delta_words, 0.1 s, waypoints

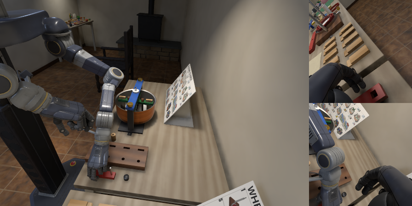R -231 383 373, 0 100 0, 89 -1 46, 44, tips 14 17 124, 24 76 125, 6 76 125, -10 40 66, -22 39 59. L -211 667 402, -1 100 0, 10 0 99, 40, tips 15 -18 125, 24 -74 126, 6 -74 125, -10 -40 66, -22 -40 59. Base. Camera 696, 4 57 82, 100 -7 0

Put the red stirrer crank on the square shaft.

R near 1 open 1t500499500i500500500m500501500r500500500l501500499 L down 14 tipright 1 close 15t500493500i500509500m500508500r500499499l500500500 B500500500
